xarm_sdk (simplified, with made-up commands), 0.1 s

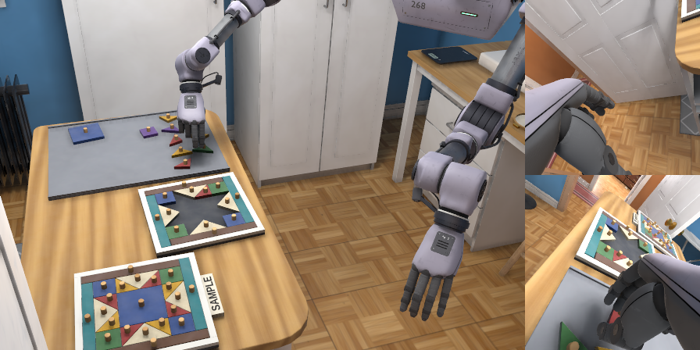R 337 -564 69, 0 -2 -100, 77 63 -1, 23, tips 15 28 124, 22 66 125, 5 66 125, -11 40 65, -27 38 59. L 594 186 104, 0 0 -100, -100 0 0, 96, tips 15 12 123, 26 -105 124, 5 -106 125, -16 -106 122, -40 -102 103. Base. Camera 1418 331 894, -70 -44 -56, -54 84 1
right.set_servo_cartesian([336.6, -564.4, 69.2, -179.6, 0.8, 129.3])
right.set_gripper_position(207)
right.move_thumb(15.2, 27.6, 124.2)
right.move_index(22.2, 66.1, 125.0)
right.move_middle(5.0, 66.0, 125.2)
right.move_ring(-11.3, 40.4, 65.5)
right.move_little(-27.0, 37.5, 59.2)
left.set_servo_cartesian([594.4, 185.8, 103.7, 180.0, -0.1, -90.0])
left.set_gripper_position(850)
left.move_thumb(15.0, 12.0, 123.1)
left.move_index(25.9, -105.4, 124.4)
left.move_middle(5.0, -106.2, 125.3)
left.move_ring(-16.1, -106.3, 121.7)
left.move_little(-39.7, -102.0, 103.2)
base.move(0.0, 0.0, 0.0)

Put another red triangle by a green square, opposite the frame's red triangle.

right.set_servo_cartesian([296.7, -600.9, 67.5, -179.8, 0.4, 129.8])
right.set_gripper_position(206)
right.move_thumb(15.4, 27.8, 124.2)
right.move_index(22.2, 66.4, 125.0)
right.move_middle(5.0, 66.1, 125.2)
right.move_ring(-11.4, 40.4, 65.0)
right.move_little(-27.2, 37.5, 59.2)
left.set_servo_cartesian([594.4, 185.8, 103.7, 180.0, 0.0, -90.0])
base.move(0.0, -0.1, 0.0)
